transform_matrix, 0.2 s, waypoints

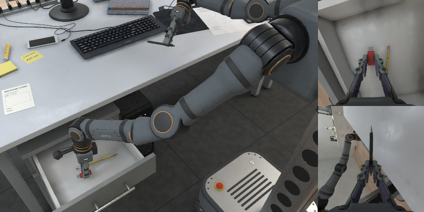R 575 120 339, -35 76 -55, 25 -49 -84, 8. L 398 637 48, 1 14 -99, 98 -21 -2, 18. Camera -239 753 974, 58 -42 -70, -59 -81 0
right matrix: 0.902 0.249 -0.352 0.575 0.431 -0.487 0.760 0.120 0.018 -0.837 -0.546 0.339; gripper: 0.008
left matrix: 0.208 0.978 0.006 0.398 0.969 -0.207 0.138 0.637 0.136 -0.023 -0.990 0.048; gripper: 0.018

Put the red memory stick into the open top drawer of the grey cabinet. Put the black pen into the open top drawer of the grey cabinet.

right matrix: 0.902 0.250 -0.352 0.575 0.431 -0.487 0.759 0.120 0.018 -0.837 -0.547 0.339; gripper: 0.000
left matrix: 0.172 0.985 0.022 0.395 0.974 -0.174 0.148 0.641 0.150 -0.004 -0.989 0.024; gripper: 0.000
